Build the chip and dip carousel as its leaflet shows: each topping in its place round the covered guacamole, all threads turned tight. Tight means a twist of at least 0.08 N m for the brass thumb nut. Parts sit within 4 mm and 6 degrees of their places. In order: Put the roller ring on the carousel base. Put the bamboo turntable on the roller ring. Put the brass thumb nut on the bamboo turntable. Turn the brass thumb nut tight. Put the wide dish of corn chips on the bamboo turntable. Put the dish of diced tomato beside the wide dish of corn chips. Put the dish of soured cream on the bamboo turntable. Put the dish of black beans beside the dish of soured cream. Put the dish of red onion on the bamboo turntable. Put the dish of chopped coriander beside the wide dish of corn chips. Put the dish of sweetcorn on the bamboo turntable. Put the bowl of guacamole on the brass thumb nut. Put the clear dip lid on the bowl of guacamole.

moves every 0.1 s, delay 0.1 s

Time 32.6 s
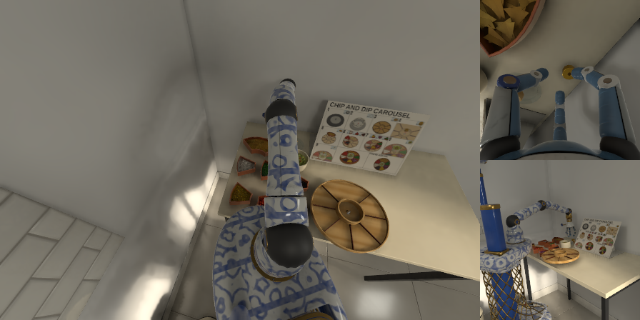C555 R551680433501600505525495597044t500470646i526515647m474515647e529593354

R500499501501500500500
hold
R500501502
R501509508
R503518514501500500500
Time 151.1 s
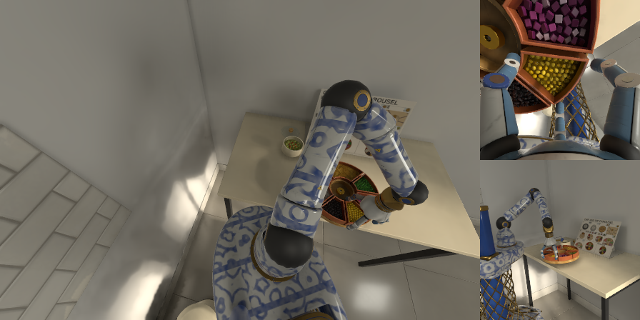C555 R615678307502600504517504402116t500425649i553531646m446531646e557566334

Rt500484493
Rt500483492i499499500
Rt500488494
Rt500497499i500500501
Rt500503502
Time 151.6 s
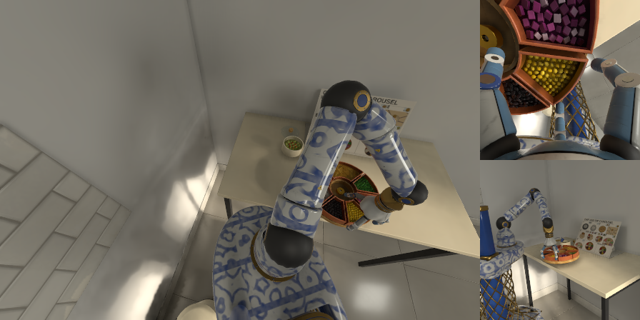C555 R615678306502600504517503402128t500407641i553530646m446531646e557566334

R499498500t500505503
R499489502t500505503
R497479507e483492501
R489477524500498500500t500502501
R479482542499497501500
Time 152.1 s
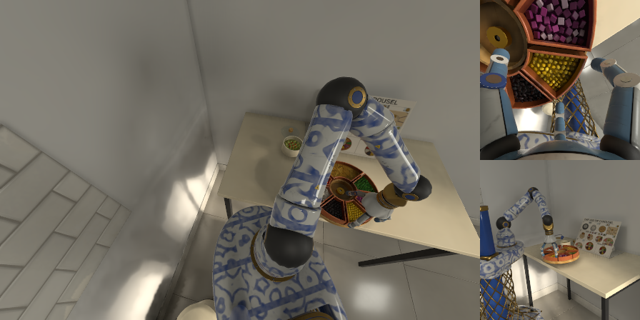C555 R614672309502600503517503402124t500412645i553530647m446530646e553564334

R473490556499496501500
R471497562499496500500
R470500563499496500500e458509512
R469500564500496500500e460511511
R470500564500496501500e466512509
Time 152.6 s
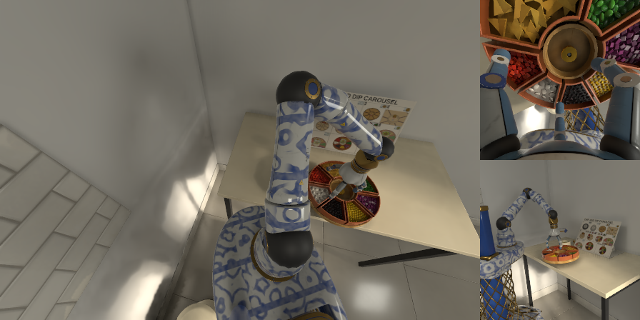C555 R598668342502600501525501403124t500413645i553530647m446530646e527565341

R470500564500496501500e471513508
R470501564500496501500e474514508
R470500564500496500500e478515507
R470500563500496500500e483517508
R470500563500496501500e487519509
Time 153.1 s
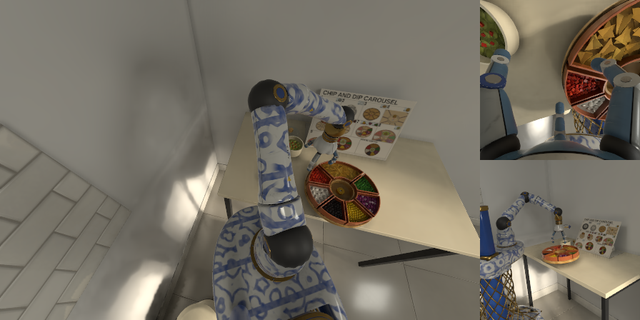C555 R584669372501600500531500405124t500413645i553530647m446530646e515571344

R472500561501496501500e492519509
R474501556501496500500e496520509
R482506540501497500500
R490510523
R497508510
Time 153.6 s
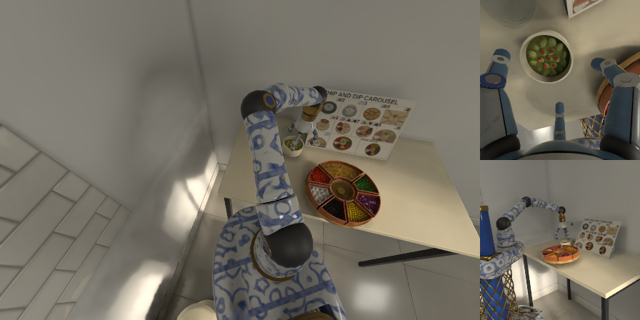C555 R571670398501600499537499407124t500413645i553530647m446530646e511581349

hold
R501500500
hold
hold
hold
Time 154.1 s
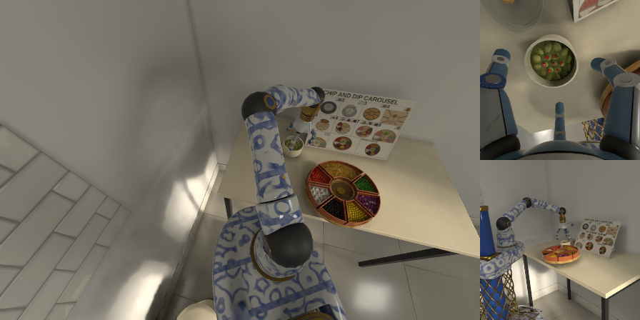C555 R570672400500600500537500407124t500413645i553530647m446530646e512583350

hold
hold
hold
Rt500491495m499501500
hold
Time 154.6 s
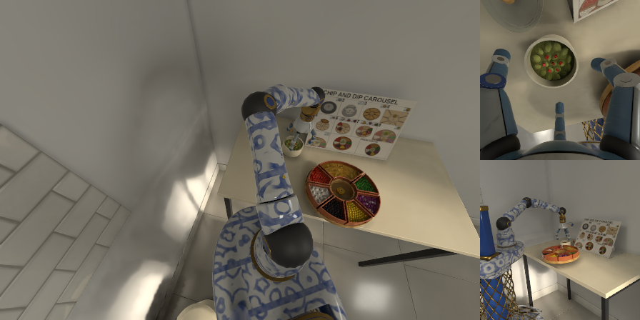C555 R570671400500600500537500407124t500413645i553530647m446530646e512583350

hold
hold
hold
hold
hold
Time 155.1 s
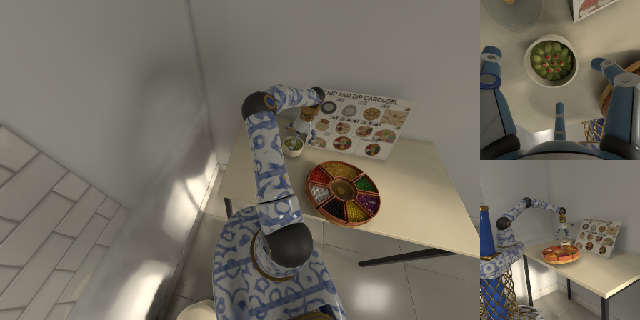C555 R570671400500600500537500407130t500404640i553530647m446531646e512583350

Rt500501500
hold
hold
R501508500
R501517500500499500500
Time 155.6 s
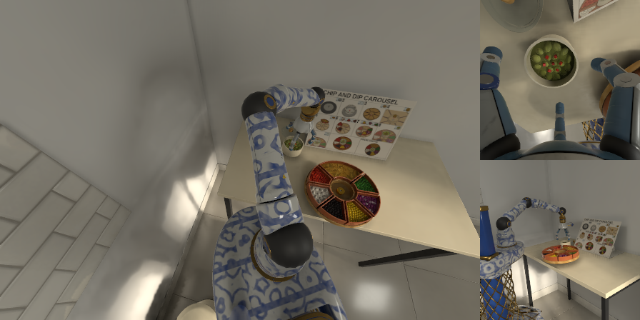C555 R570672400500600500537500407130t500405640i553530647m445531646e512583350

R500521500
R500520500
R500517499
R500513500
R500506500
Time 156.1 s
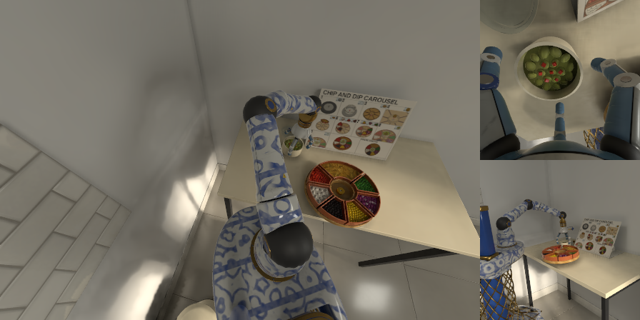C555 R571682400500600500538500407130t500405640i553530647m445531646e513587352

hold
hold
Rt500511505i488493500m512493500
hold
Rt500510504i488493500m512493500
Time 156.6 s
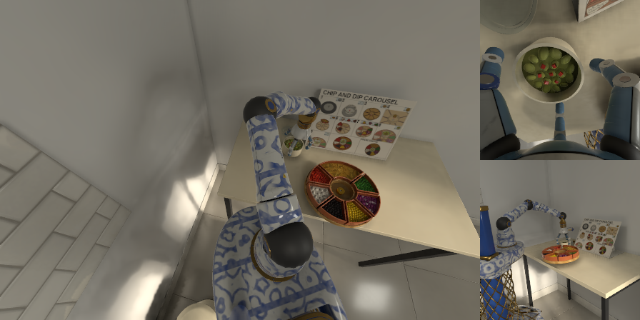C555 R571683400500600500538500407119t500410642i548527647m450528646e513588352

Rt500507502i490495499m510494500
Rt500506502m508496501
Rt500507501i494497499m507496500
Rt500509502i491495499m510495500
Rt500511502i489494499m511495499
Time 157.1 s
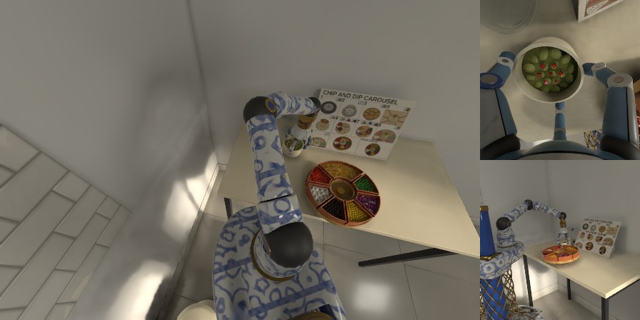C555 R571683400500600500538500407099t500420646i540523647m460523647e513588352

Rt500511502i488493498m512494498
hold
Rm512493498
Ri489492498m511492498
R500498500
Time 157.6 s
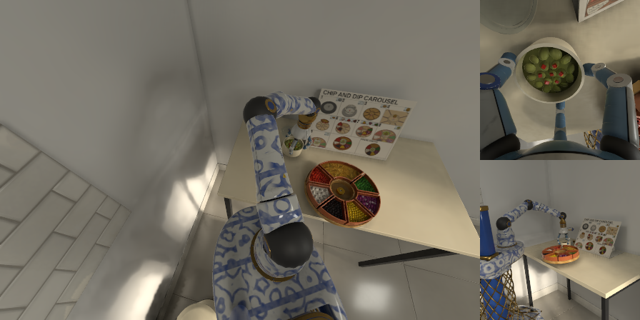C555 R571683400500600500538500407097t500422645i539523647m460524647e513588352

R500489500
R501476499
R503458494500501500500e497478491
R508446486500502500500e497473488
R518454470500504501500
